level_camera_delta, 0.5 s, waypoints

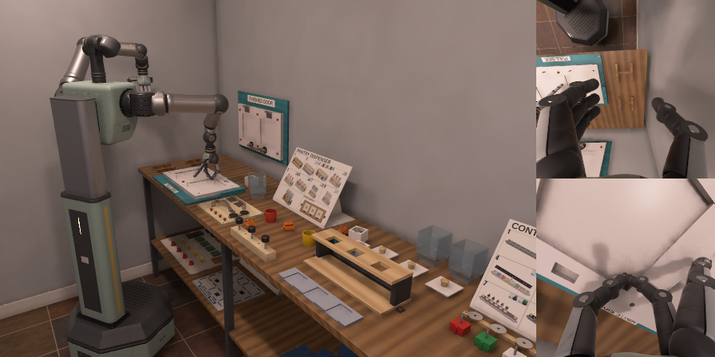R -326 749 2249, 0 100 0, -97 0 26, 0, tips 0 -8 144, 23 95 136, 0 5 146, -23 98 133. L -744 347 2520, 0 100 -1, -44 1 90, 76, tips 0 48 145, 23 -46 147, 0 -46 146, -23 -46 147. Base. Camera 1619, 0 32 95, 100 0 0

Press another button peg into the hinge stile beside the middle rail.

R493500487500528500500t500510496i500504497m500484493r500497502 L500500500500500500501t500500500i500500500m500500500r500500500 B500500500
